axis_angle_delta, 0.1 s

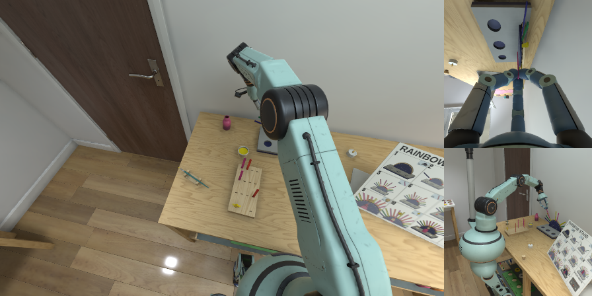R 636 146 209, 6 -55 -83, 86 -39 33, 0, tips 0 -8 147, 7 5 147, -7 4 146. Base. Head 12 57. Camera 37 225 756, 53 11 -84, 21 -98 0

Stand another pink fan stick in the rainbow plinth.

position: 0.1 -0.1 -0.1; rotation: -0.51 -0.86 0.03 0.4; gripper: 0.0; thumb: 0.0 0.4 -0.2; index: -0.3 -0.4 -0.3; middle: 0.2 -0.2 -0.1
base: 0.0 0.0 0.0
head: -0.1 -0.1
